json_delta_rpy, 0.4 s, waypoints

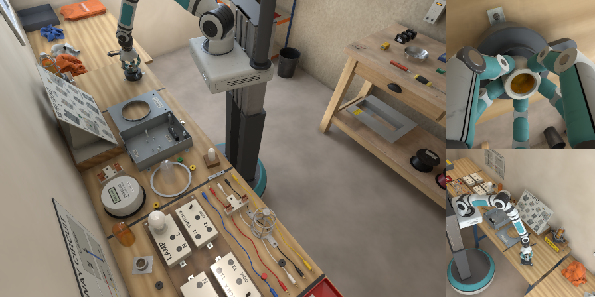R 451 -474 952, 7 -27 -96, -80 -58 11, 34, tips 0 -24 146, 24 -7 146, 16 21 146, -14 20 146, -24 -7 146. Base. Camera 414 1011 1889, -22 -58 -78, -94 35 0

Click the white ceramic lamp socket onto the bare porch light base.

{"arm": {"position": {"x": -1.9, "y": 1.2, "z": -14.7}, "rotation": {"roll": 0.0, "pitch": -0.4, "yaw": 0.0}, "grip": 0.12, "thumb": {"thumb_x": -1.0, "thumb_y": 17.9, "thumb_z": -9.1}, "index": {"index_x": -25.1, "index_y": 8.3, "index_z": -15.1}, "middle": {"middle_x": -17.0, "middle_y": -22.8, "middle_z": -16.0}, "ring": {"ring_x": 15.9, "ring_y": -22.8, "ring_z": -16.0}, "little": {"little_x": 25.8, "little_y": 8.3, "little_z": -14.8}}, "base": {"forward": 0.3, "left": -0.1, "turn_left": 0.0}}
